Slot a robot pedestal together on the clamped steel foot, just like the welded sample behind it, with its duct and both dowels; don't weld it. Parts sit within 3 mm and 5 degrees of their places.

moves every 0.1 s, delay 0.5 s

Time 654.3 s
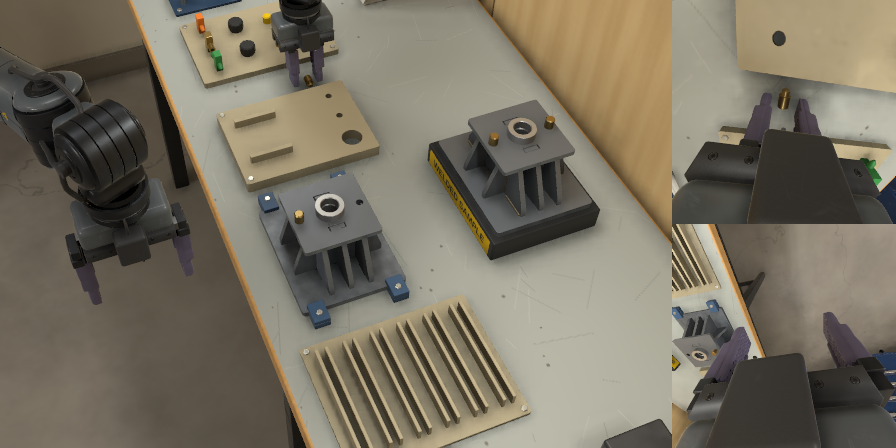C551 R443706399500600500407500463094e377666460 L484765549503600491406500466031e521632567

hold
L500494500
L500487500
L500481500
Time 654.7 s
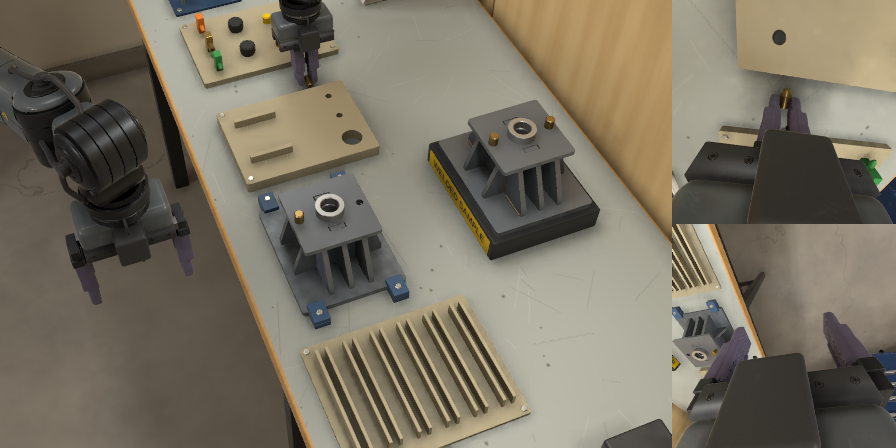C551 R443706399500600500407500463094e377666460 L484765549503600491406500466013e521632567

L500476499500501500500
L501471497498507500500
L502467493495515500500
L503467485491525500500
L504470478488534499500
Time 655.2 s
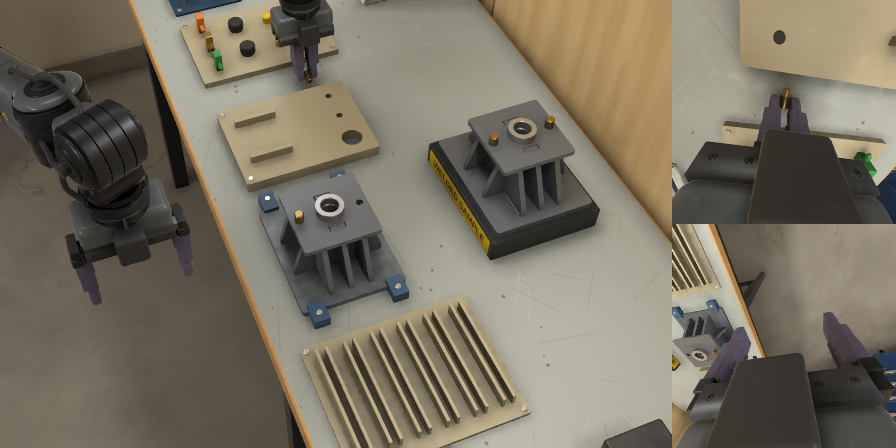C551 R443706399500600500407500463094e377666460 L484760549503600491406500466013e524629569

L507475469485541496500
L508481464482545494500
L508486461480545492500
L509490460479544489500
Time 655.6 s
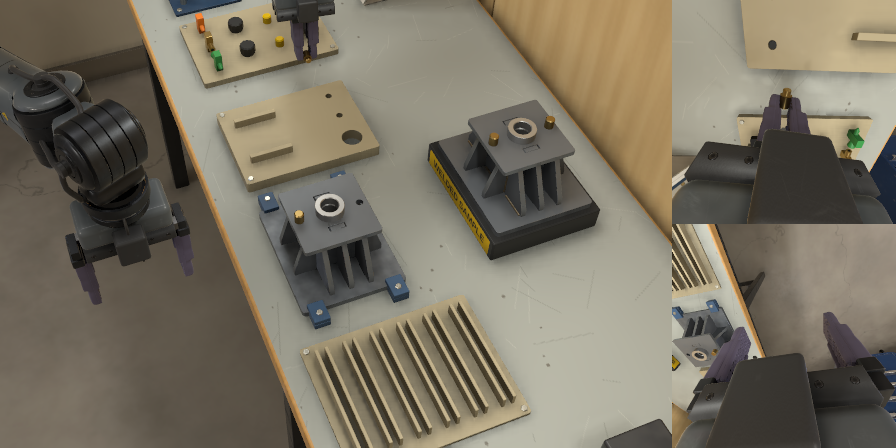C551 R443706399500600500407500463094e377666460 L484745545499598482400498495013e533621569

L509494460478543486500
L509496459477542483500
L509497459476540481500
L510497460475538479500e508510484
